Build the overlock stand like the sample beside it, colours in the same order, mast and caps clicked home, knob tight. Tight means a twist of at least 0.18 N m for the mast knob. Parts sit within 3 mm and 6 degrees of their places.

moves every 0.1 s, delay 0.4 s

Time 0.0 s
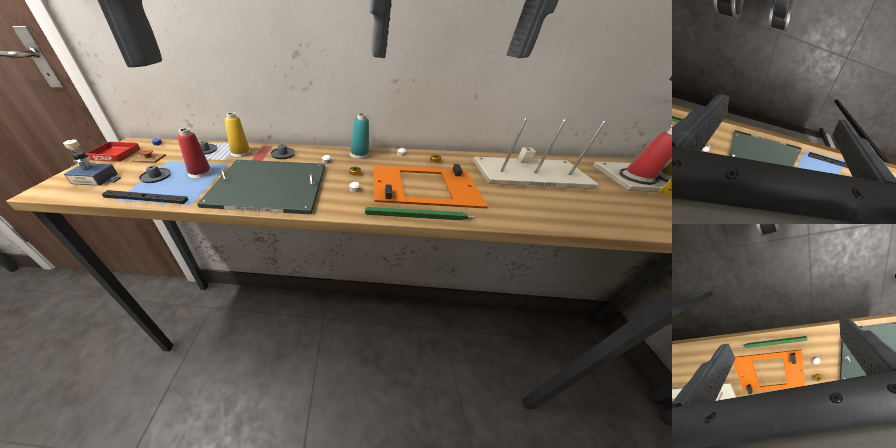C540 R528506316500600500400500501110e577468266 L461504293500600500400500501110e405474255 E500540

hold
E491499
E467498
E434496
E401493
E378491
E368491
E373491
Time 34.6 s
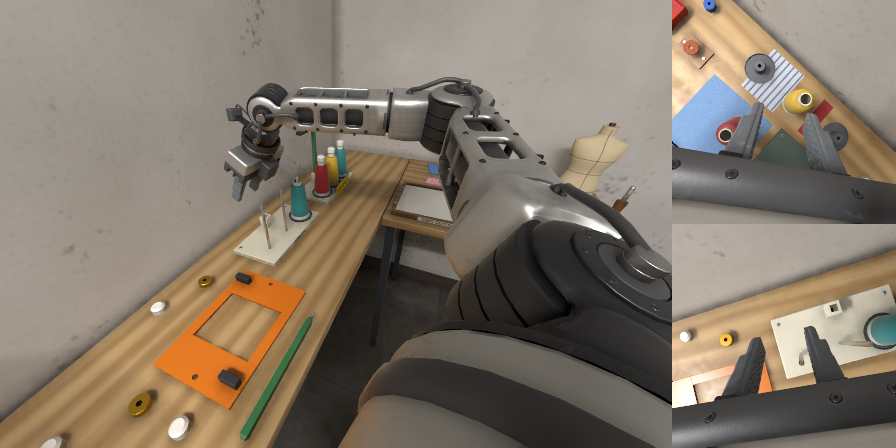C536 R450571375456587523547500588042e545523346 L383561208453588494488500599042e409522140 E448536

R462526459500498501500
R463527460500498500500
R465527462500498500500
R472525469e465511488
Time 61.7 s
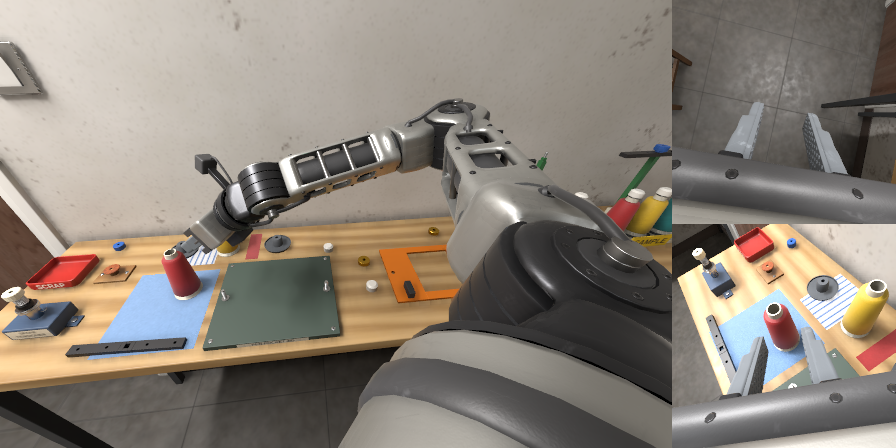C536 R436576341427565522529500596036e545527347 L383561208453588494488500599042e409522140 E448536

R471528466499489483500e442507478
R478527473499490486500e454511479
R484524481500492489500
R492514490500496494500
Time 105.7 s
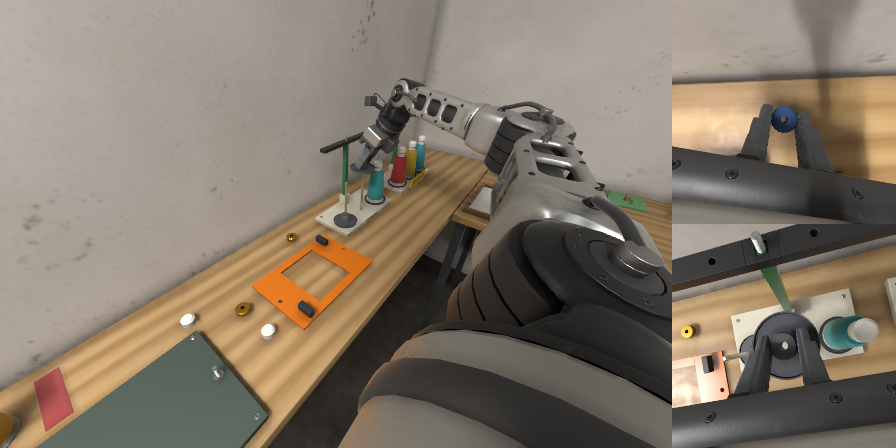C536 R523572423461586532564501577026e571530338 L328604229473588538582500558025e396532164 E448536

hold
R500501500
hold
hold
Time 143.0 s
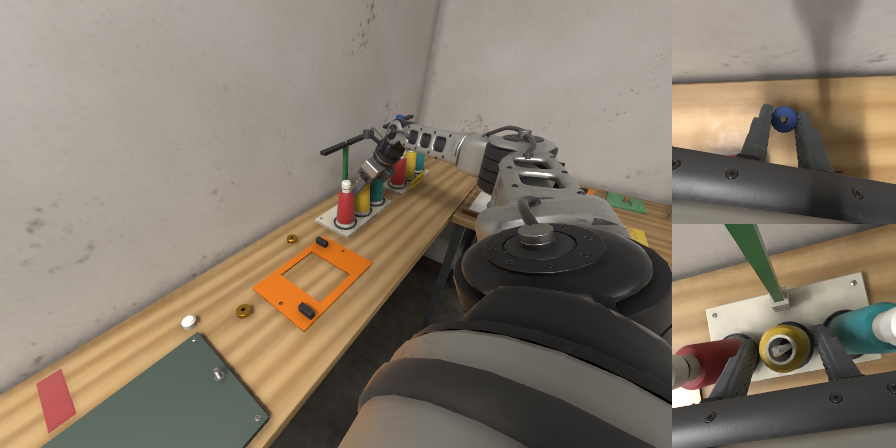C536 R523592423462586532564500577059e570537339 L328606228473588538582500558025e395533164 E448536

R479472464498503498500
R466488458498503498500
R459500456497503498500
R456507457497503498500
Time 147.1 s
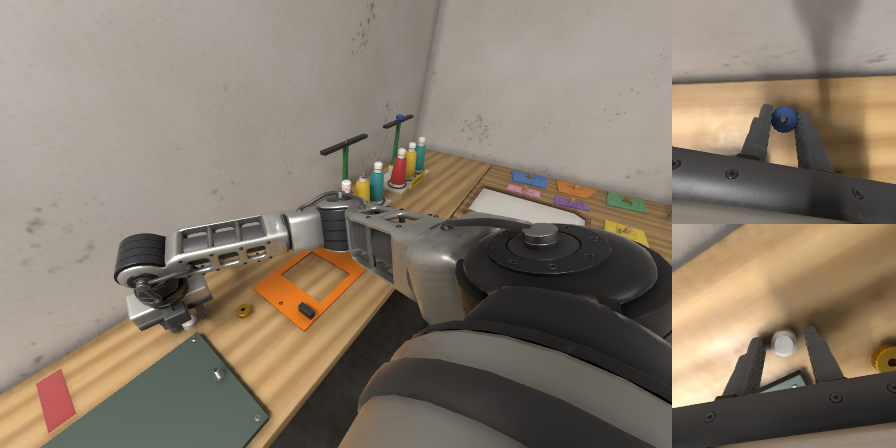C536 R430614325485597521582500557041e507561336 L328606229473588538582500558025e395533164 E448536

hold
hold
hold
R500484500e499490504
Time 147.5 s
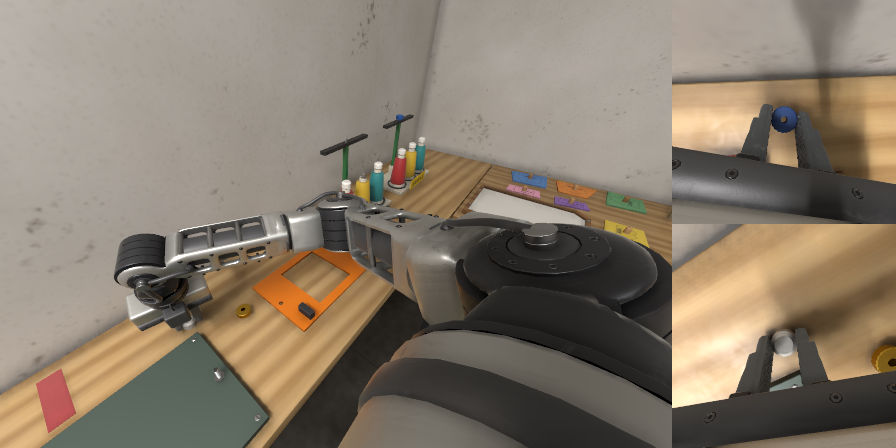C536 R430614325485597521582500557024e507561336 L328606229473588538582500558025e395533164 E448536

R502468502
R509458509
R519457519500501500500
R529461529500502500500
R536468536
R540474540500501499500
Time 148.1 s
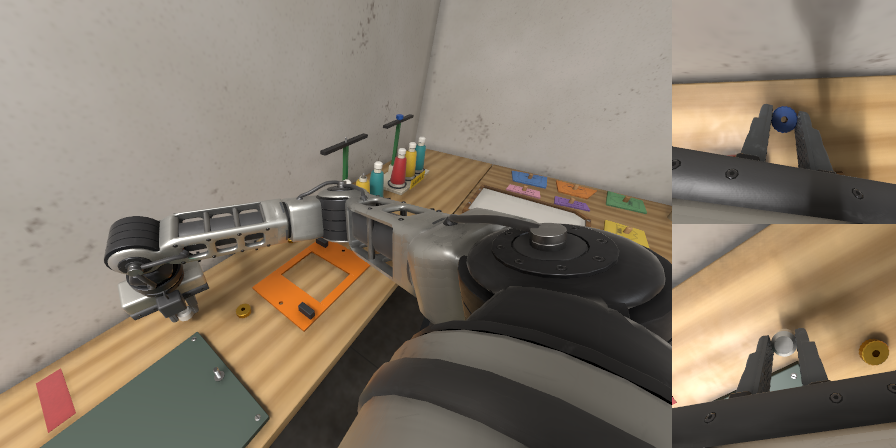C536 R431605326485597521582500557024e507557337 L328606229473588538582500558025e396533164 E448536

R541478541500502499500
R541480542
R542481543500501500500
R543482543500502500500
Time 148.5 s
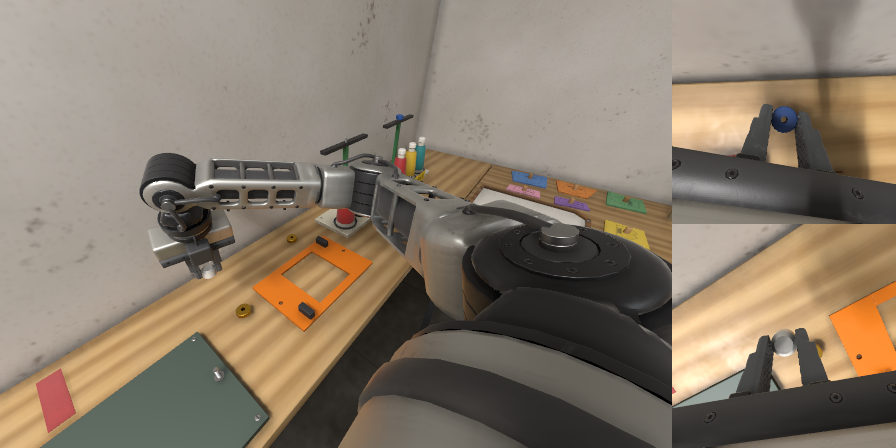C536 R445589339485597522583500556024e519549343 L328606229473588538582500558025e395533164 E448536

R543484543
R542485543500502500500
R542486543
R543487544500502500500
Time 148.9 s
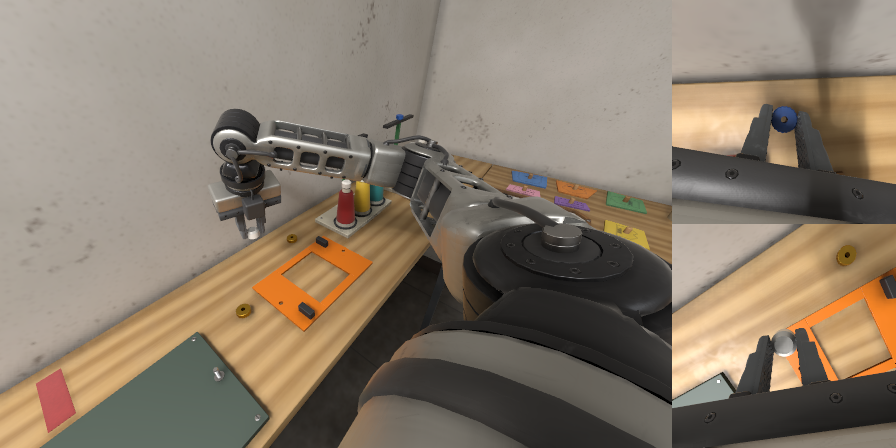C536 R461581355486597522584500554024e539543346 L328606229473588538582500558025e396533164 E448536

R543488544
R544489544501501499500
R544491544501502499500
R544494544
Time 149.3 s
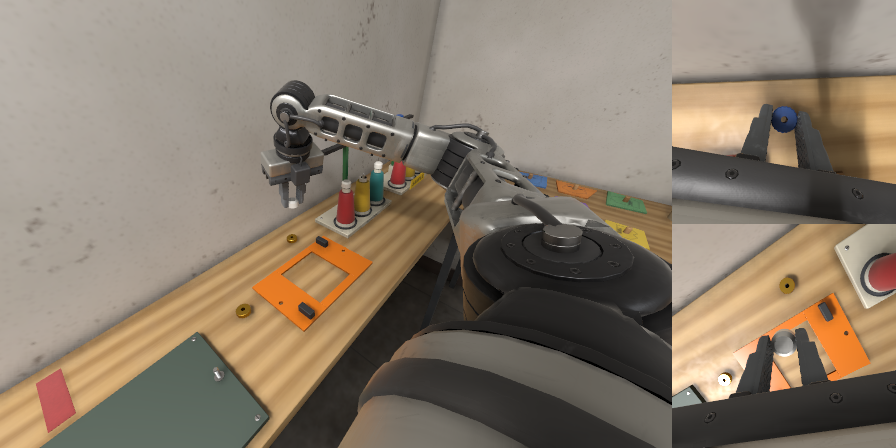C536 R482573376486597522586500552024e555539345 L328606229473588538582500558025e395533164 E448536

R544497544500502500500
R543501543
R540505540501501500500
R532511533
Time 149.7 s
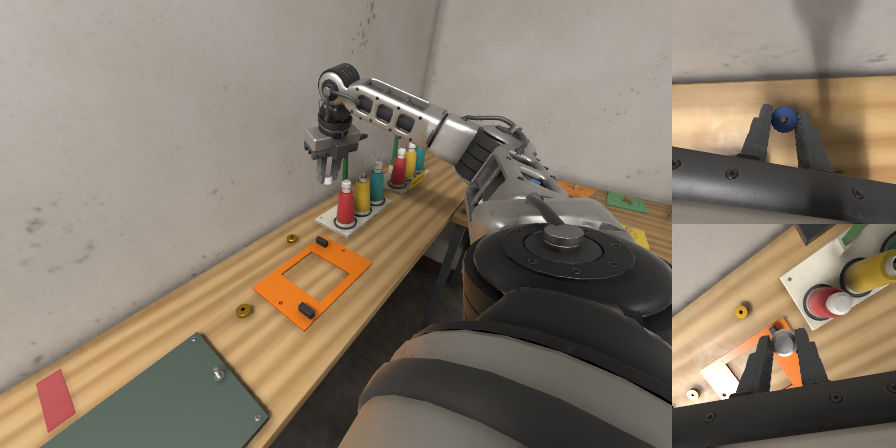C536 R501569395487597522587500550024e563536342 L328606229473588538582500558025e395533164 E448536

R523515525501501499500e495499502
R512511514
hold
hold
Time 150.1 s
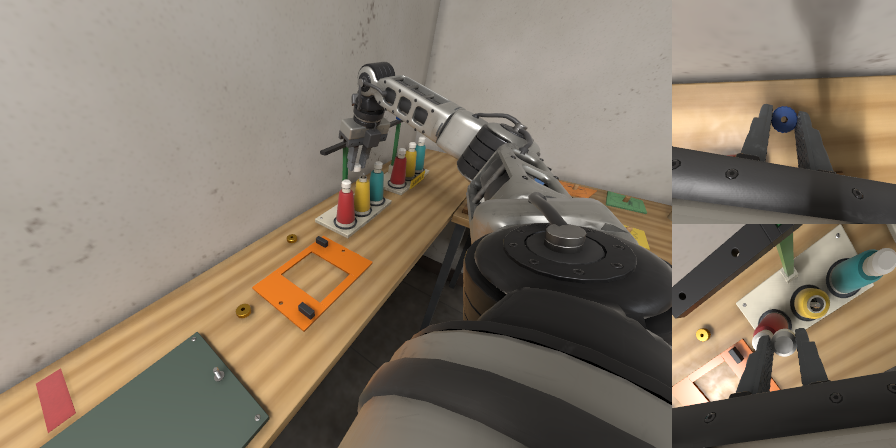C536 R518569411487597522588501548024e564535342 L328606229473588538582500558025e395533164 E448536

hold
R500502506
R500504512
R499505511500501500500
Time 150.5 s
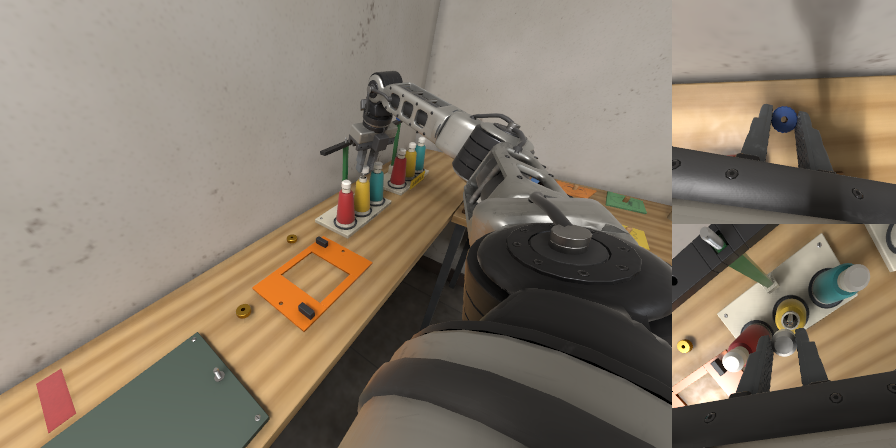C536 R524574418488597523588500547024e562535342 L328606229473588538582500558025e395533164 E448536

R500506507
R500506503
R500507501
R500507500
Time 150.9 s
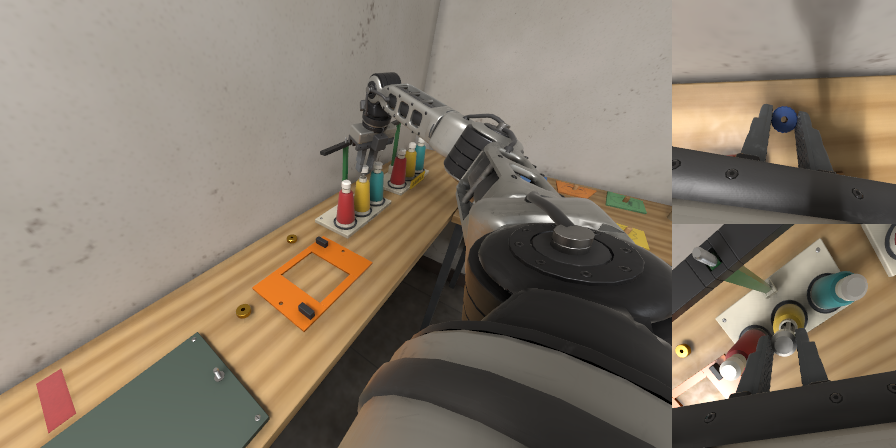C536 R524575421488597523588500547024e559535343 L328606228473588538582500558025e396533164 E448536

R500506500
R500503500500500501500
hold
hold
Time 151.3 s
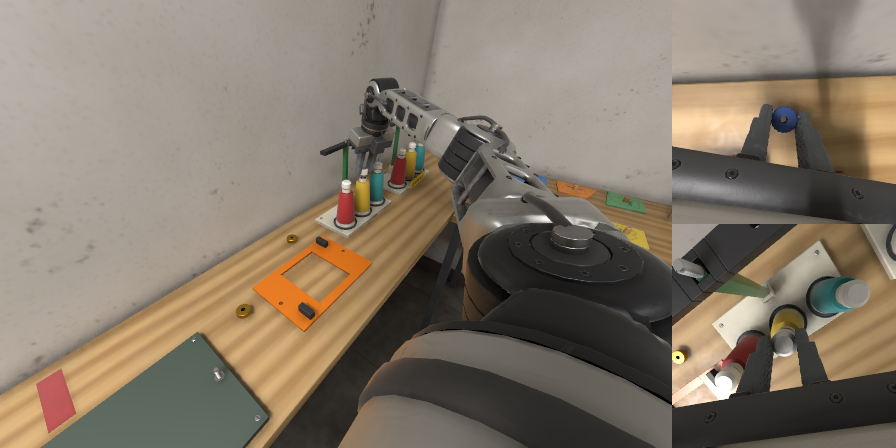C536 R524578423488597523589499546024e557536344 L328606229473588538582500558025e395533164 E448536

hold
R500502500
R500503500
R500507500
R500511500
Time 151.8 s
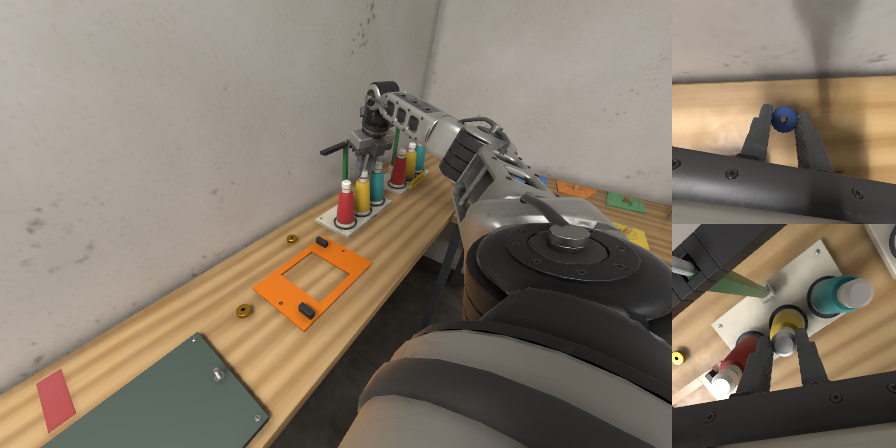C536 R524579423488597523589500546024e558536344 L328606229473588538582500558025e395533164 E448536

R500516500
R500519500
R500519500
hold
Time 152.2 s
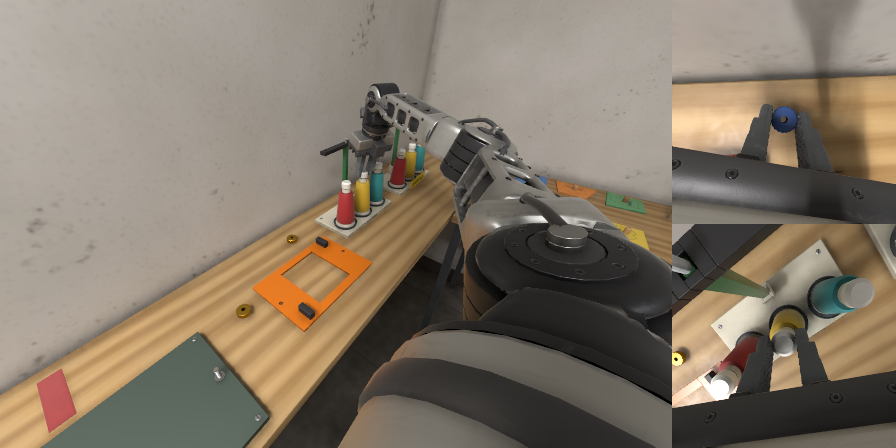C536 R524579423487596524589500546024e558537344 L328606229473588538582500558025e395533165 E448536

hold
hold
R500509500
R500505500
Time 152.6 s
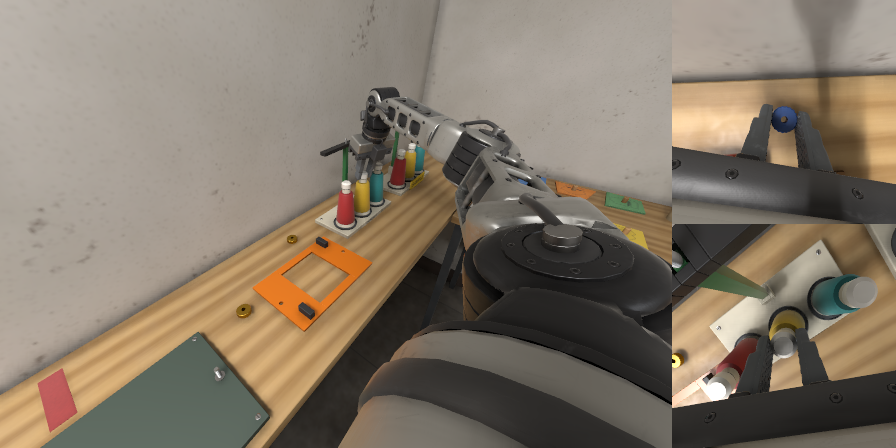C536 R524581423487596525589500546025e559537344 L328606229473588538582500558025e395533165 E448536

R500502500
R499499500
hold
hold
hold
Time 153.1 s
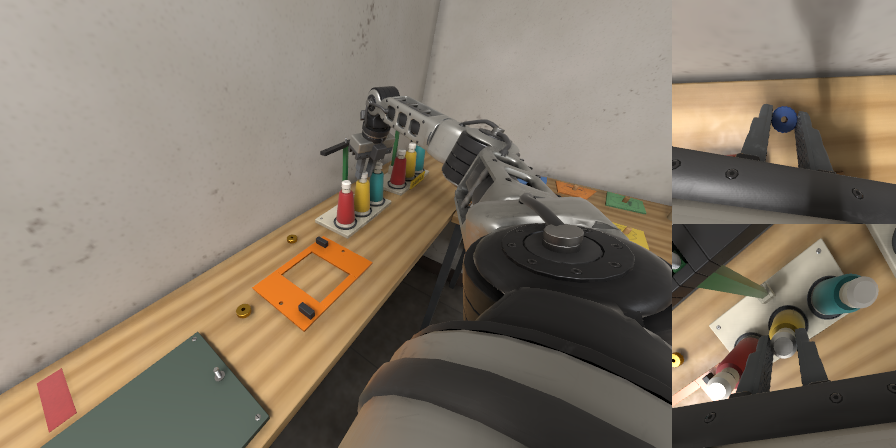C536 R524581423487596524589500546024e559537344 L328606229473588538582500558025e395533164 E448536

R500499500500500500513
hold
hold
R500500500
R500495499
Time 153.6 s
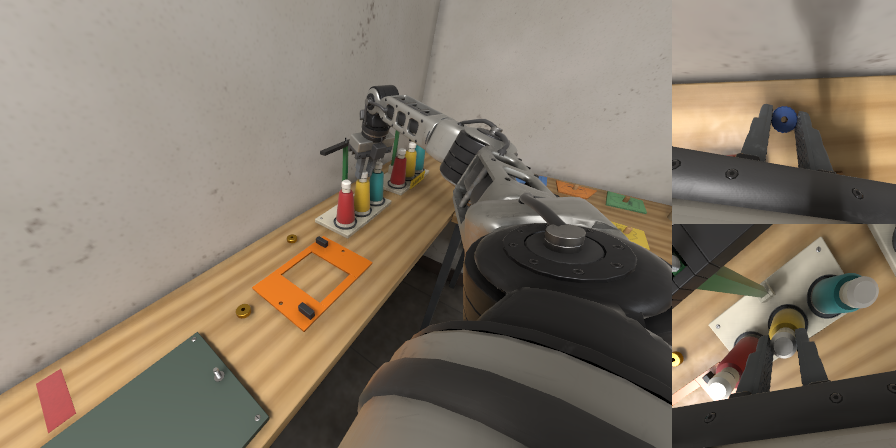C536 R524581422488597523589500546024e558537344 L328606229473588538582500558025e395533164 E448536

R502485497
R503478495
R503477495
R502483496
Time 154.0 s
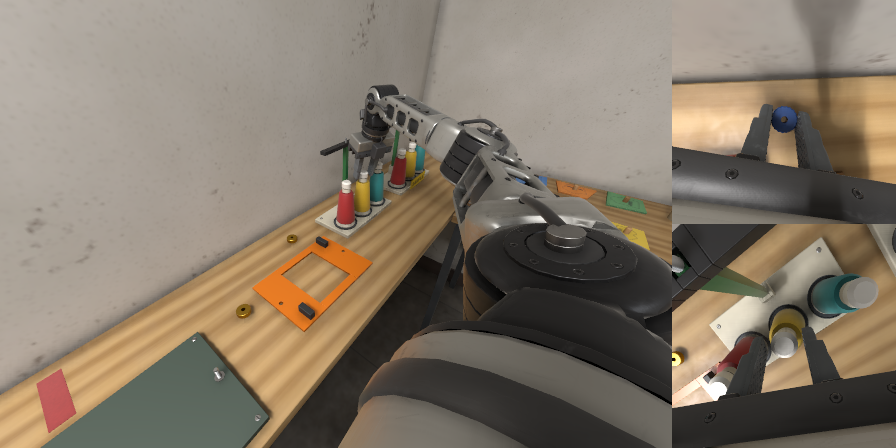C536 R524581423488597523589500546037e558537344 L328606229473588538582500558025e395533164 E448536

R501492498
hold
hold
hold
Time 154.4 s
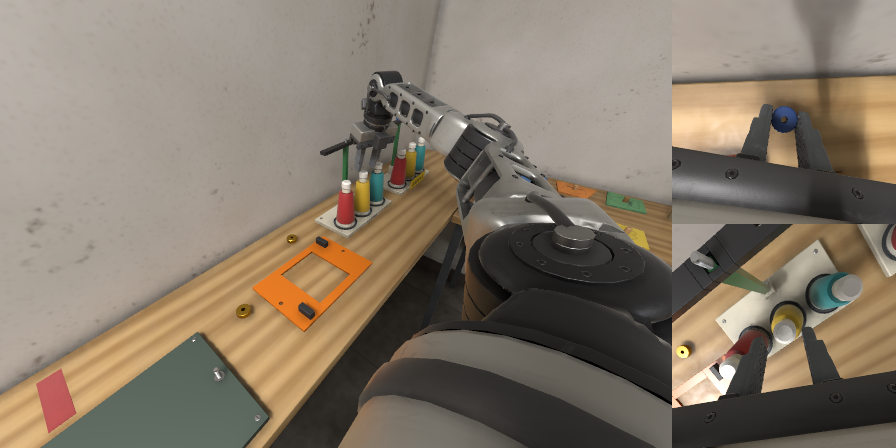C536 R525572421488596523589500546037e559535343 L328606229473588538582500558025e395533164 E448536

hold
R500491500 L511490500500495500500
R500481500 L522480499500490500500
R500476500 L531471499500486500500
R501479500 L537468499500483499500
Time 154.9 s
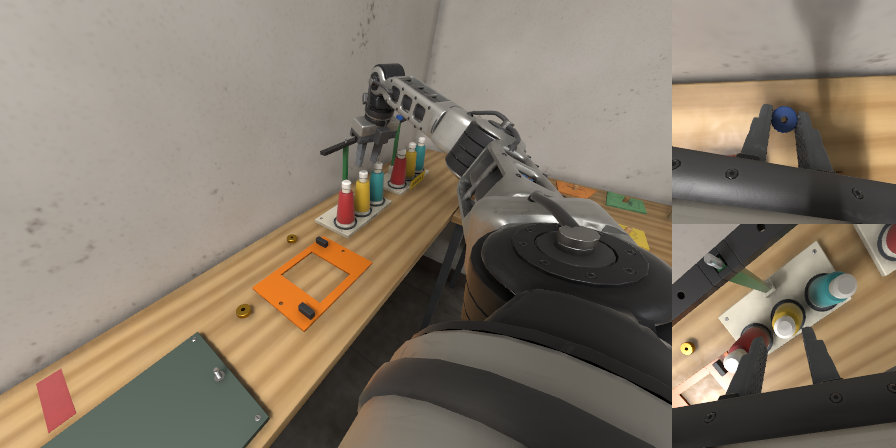C536 R525570420488597523589500546037e560534343 L328606229473588538582500558025e395533164 E448536

R500487500 L541465499500481499500
L544462498499480499500
L544461498499479500500
L544461498500479500500
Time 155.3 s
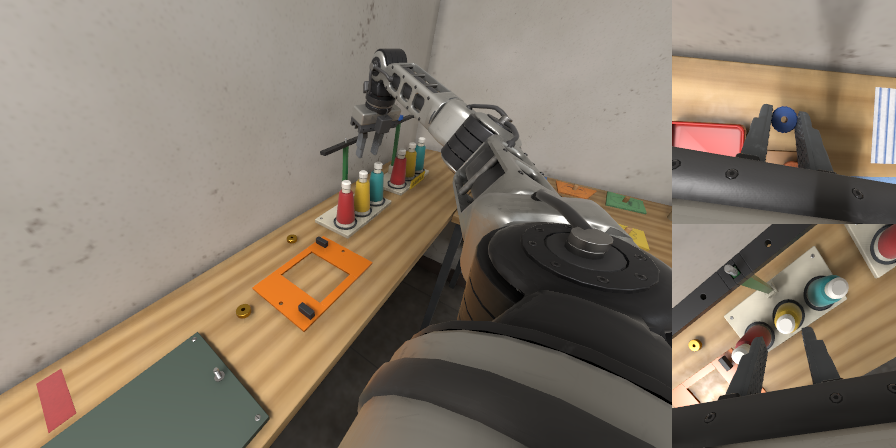C536 R525563420488597523589500546037e558532344 L339597228467588533571500570025e398527157 E448536

L545461499500480499500
L545462498499480499500
L545462498499479499500e499478510
L545462498500479499500e499473515
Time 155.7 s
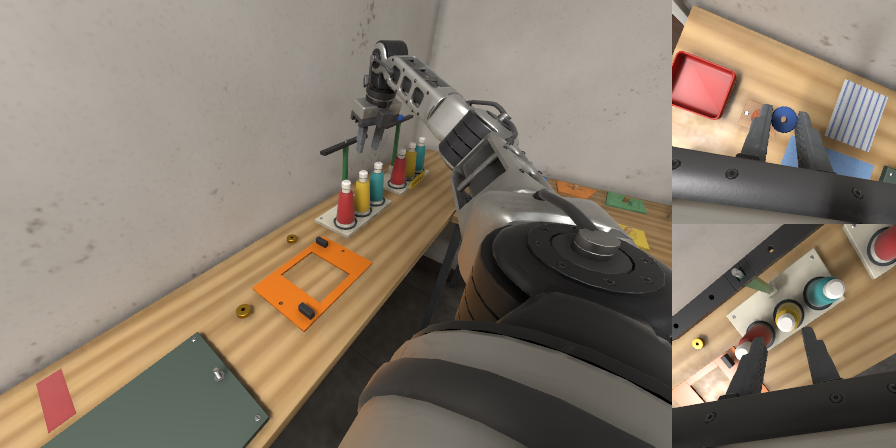C536 R525560420488597523589500546037e557531344 L358580228458588522547500588025e403522148 E448536

L545462498499480499500
L543464498499481499500
L537470499499484499500
L529477499499487499500
